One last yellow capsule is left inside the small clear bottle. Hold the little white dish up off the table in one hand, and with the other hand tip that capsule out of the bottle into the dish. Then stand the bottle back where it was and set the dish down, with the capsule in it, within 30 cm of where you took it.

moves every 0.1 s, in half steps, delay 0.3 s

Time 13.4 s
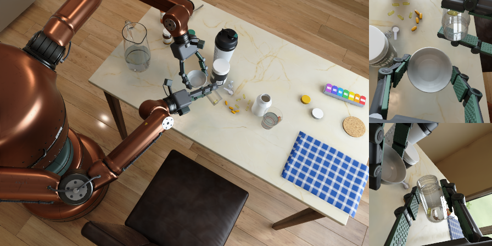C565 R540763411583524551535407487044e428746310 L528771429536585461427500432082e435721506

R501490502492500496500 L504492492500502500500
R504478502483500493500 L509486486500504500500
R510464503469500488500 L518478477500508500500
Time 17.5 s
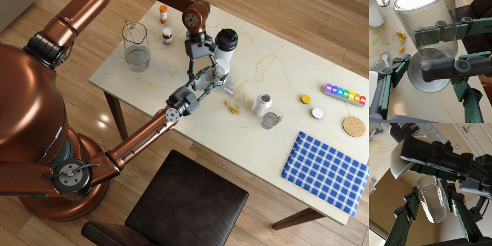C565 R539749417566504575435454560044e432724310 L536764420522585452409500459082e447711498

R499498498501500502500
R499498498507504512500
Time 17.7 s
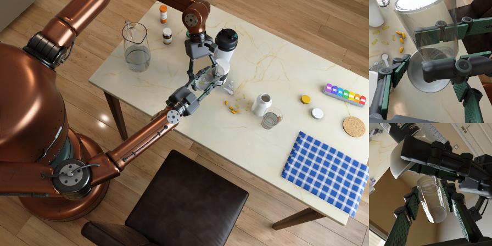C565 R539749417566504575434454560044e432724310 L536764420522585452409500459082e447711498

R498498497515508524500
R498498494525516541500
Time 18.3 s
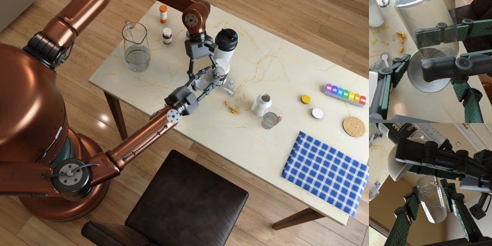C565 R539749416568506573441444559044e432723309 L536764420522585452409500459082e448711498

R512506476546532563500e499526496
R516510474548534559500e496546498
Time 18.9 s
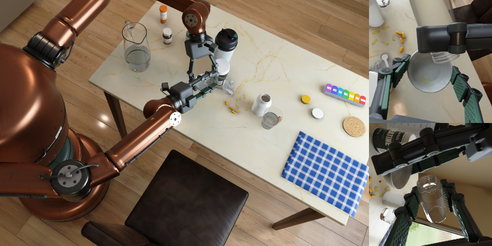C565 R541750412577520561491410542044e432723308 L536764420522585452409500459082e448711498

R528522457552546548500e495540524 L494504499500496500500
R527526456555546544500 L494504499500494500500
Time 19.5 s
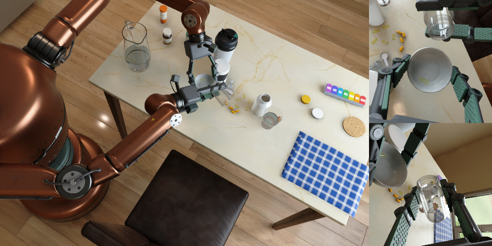C565 R547754404583533544537407498044e431733311 L535765420522585453409500458082e447711498

R525536450566544529500e500498500 L490514500500488500500
R522538452570542525500e500502493 L490518497500488500500
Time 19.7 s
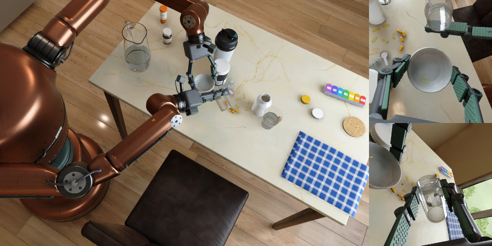C565 R549757400585536539546414479044e431736313 L535765420523585453410500456082e447712498

R522540452572538521500e495522489 L489522498500486500500
R518544453575534518500 L490526500500484500500
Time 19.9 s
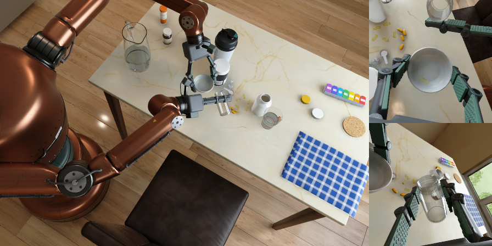C565 R551760397586538534550423460044e430736314 L535766420524585454411500454082e446712499

R516548454578530515500 L490532500500484500500
R513554456580524511500 L490538500500482500500
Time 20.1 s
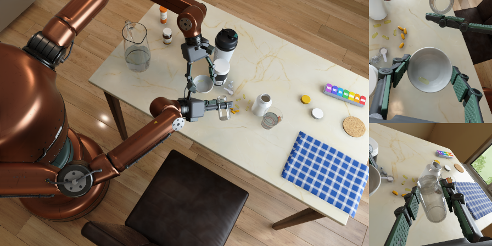C565 R553762393587538531549435442044e430736314 L534768420526585455413500451082e445713500

R510562456579518507500 L489548498500480500500
R505576459566512502500 L487564499500476500500
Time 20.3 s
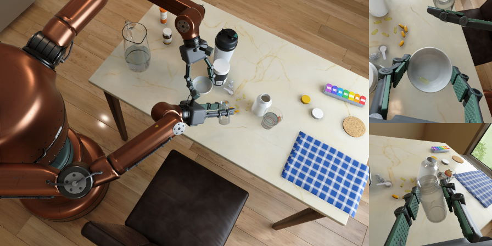C565 R555766390588537530546451426044e430738313 L533770420528585456415500448082e444713500

R502586462550508501500 L486576498500472500500
R498574474529504499500 L487568499500476500500
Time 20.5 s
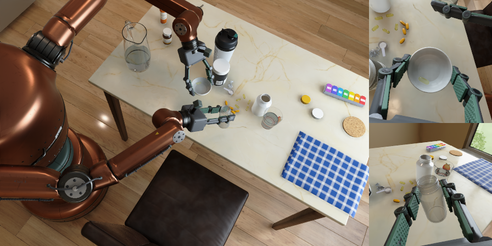C565 R556770386589534531542469414044e428744311 L533772420530585457417500444082e443714501

R498554484 L492550499500484500500
R498528494
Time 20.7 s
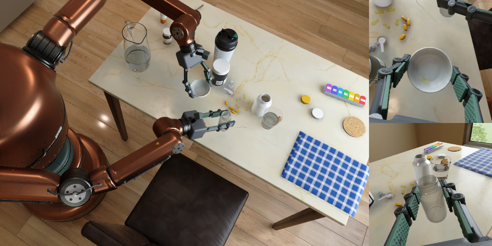C565 R557775383590529534538488409044e426751310 L532777420532585459421500439082e443714501

R498512497503500500500 L497510500500496500500
L498502501
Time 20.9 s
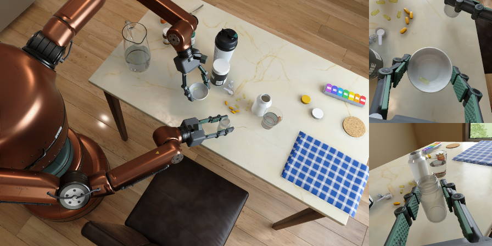C565 R557782381590525535537498407044e424757309 L531783420535585461426500433082e442714501

hold
hold
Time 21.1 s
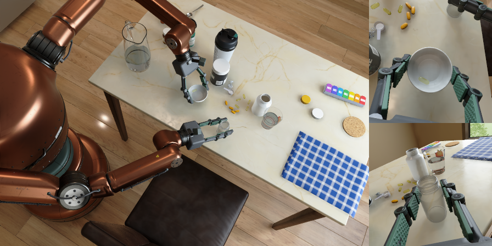C565 R557785380590524536537499407044e423758310 L530786420536585462428500431082e442714501

hold
R500498500500500500526
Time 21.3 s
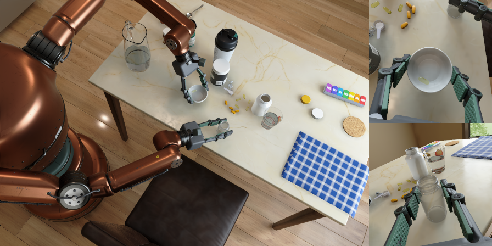C565 R556785380590524536537500407044e423758310 L530786420537585462428500431082e442714501

hold
hold
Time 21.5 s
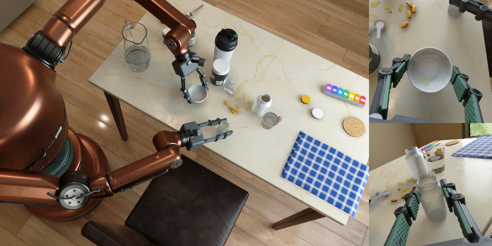C565 R556785380590524536537500407044e423758310 L530786420537585462428500430082e442714501

hold
hold
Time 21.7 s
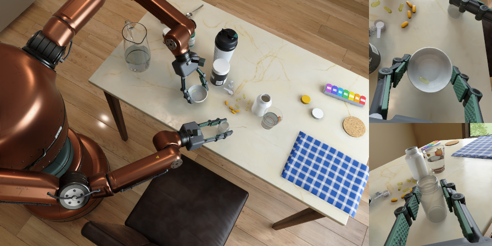C565 R556785380590524536537500407045e423758310 L530786420537585462428500430082e442714501

hold
R497496500
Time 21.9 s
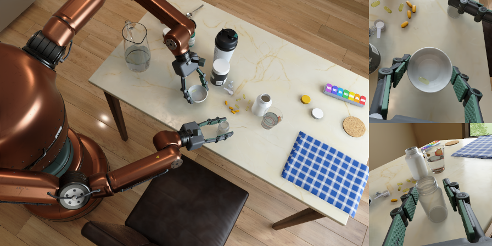C565 R557785380590524536537500407059e423758310 L530786420537585462428500430082e442714501

R490486497 L499504498
R481472494 L499512498
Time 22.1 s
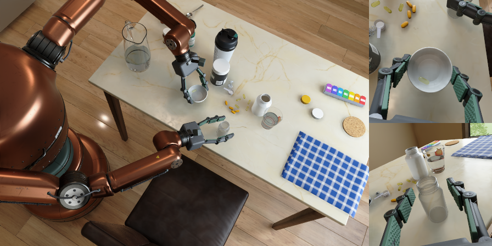C565 R557785380590524536537500407070e423758310 L530786420537585462428500430082e442714501

R469450488 L499520498
R461430484 L500526500e506496495
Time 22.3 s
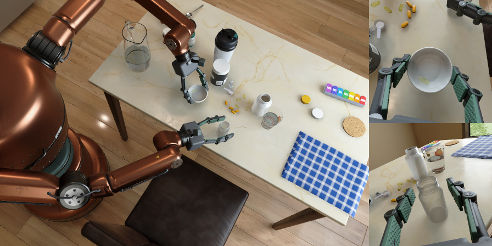C565 R557785380590524536537500407070e423758310 L530786420537585462428500430082e442714501

R454412481 L500526500
R452396478 L500526500
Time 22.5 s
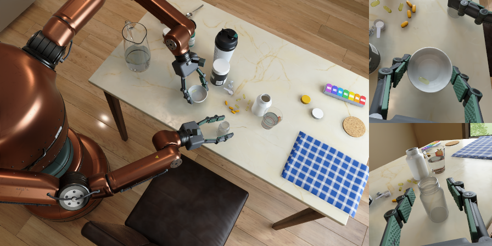C565 R556784380590524536537500407070e423759309 L530787420537585462428500430082e442714501

R450388479 L499522498
R451384481 L497518500
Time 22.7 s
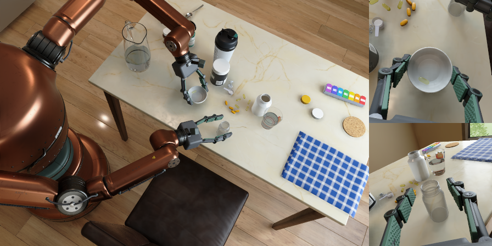C565 R553780379590524536537500407070e421762305 L530789420537585462428500430082e443714501

R459402485
R470424490 L498506501
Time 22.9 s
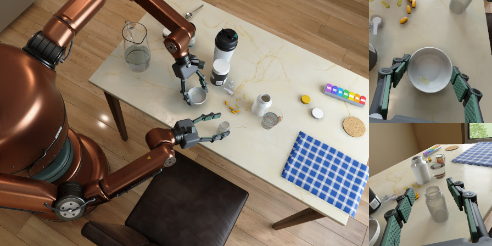C565 R549773377590524536537500407070e420764301 L531791420537585462428500430082e443714501

R483454493 L500502500
hold
